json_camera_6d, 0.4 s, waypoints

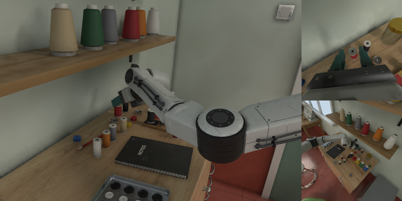R -119 4 964, -59 28 75, 73 -20 65, 44. Base. Camera 1281, 7 -93 -36
{"arm": {"position": [-0.119, 0.004, 0.964], "rotation": [-0.333, -0.939, 0.089, 0.732, -0.198, 0.652], "gripper": 0.044}, "base": [0.000, 0.000, 0.000]}

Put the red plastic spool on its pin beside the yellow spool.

{"arm": {"position": [-0.129, 0.030, 0.985], "rotation": [-0.330, -0.940, 0.089, 0.736, -0.197, 0.647], "gripper": 0.044}, "base": [0.000, 0.000, 0.000]}
